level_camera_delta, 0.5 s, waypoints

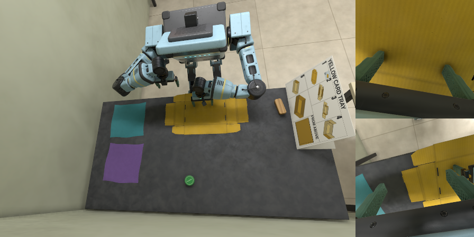R -286 1052 640, 0 100 0, 100 0 -3, 110. L -91 1220 570, 0 99 -13, -100 0 2, 108. Base. Camera 2036, -20 91 36, 98 21 0

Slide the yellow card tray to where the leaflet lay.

R500500500 L493506514503501500501
